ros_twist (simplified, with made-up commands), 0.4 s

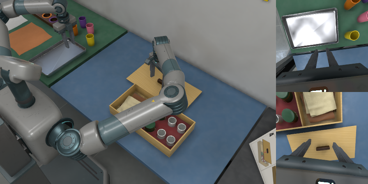R 667 -204 91, -1 0 -100, 28 96 0, 97. L 524 356 142, 0 0 -100, 100 0 0, 35. Base. Camera -131 -754 1153, 48 42 -77, 65 -76 -1

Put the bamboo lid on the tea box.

right_twist: {linear: {x: 0.092, y: -0.003, z: -0.014}, angular: {x: -0.01, y: 0.02, z: 0.50}}
right_gripper: {position: 0.100}
left_twist: {linear: {x: 0.000, y: 0.000, z: 0.000}, angular: {x: 0.00, y: 0.00, z: 0.00}}
left_gripper: {position: 0.035}
cmd_vel: {linear: {x: 0.000, y: 0.000}, angular: {z: 0.000}}
